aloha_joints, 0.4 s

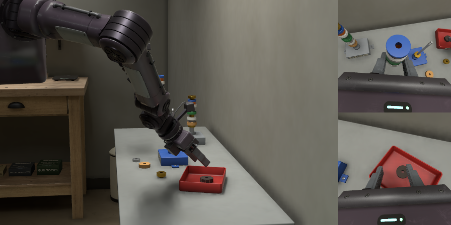R joints 78 60 -120 110 -8 -42 -73, 541 -226 68, 70 5 -71, 8 -100 0, 52. L joints 95 60 -108 117 -33 -19 -76, 556 129 218, 59 -38 -71, -55 -84 0, 34. Torso joints 800. Base. Camera -101 -1484 467, 39 90 -18, 92 -40 0
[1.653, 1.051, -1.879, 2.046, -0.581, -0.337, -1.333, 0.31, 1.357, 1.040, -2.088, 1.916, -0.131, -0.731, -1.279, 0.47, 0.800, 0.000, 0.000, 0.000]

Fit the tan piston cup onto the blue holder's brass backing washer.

[1.651, 1.051, -1.880, 2.045, -0.579, -0.338, -1.334, 0.00, 1.349, 0.947, -2.125, 2.036, -0.074, -0.807, -1.374, 0.51, 0.801, 0.000, 0.000, 0.000]
